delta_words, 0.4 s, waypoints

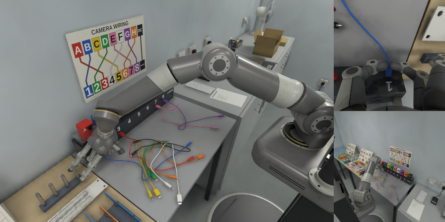R -279 679 565, -28 96 9, -57 -9 -81, 3, tips 0 -16 158, 30 122 159, 0 10 160, -30 124 157. Base. Camera 1558, 0 60 80, 100 -1 0

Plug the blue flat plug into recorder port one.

R left 9 up 3 away 3 ccw 2 close 3t500518489i500491508m500474481r500489508 B500500500
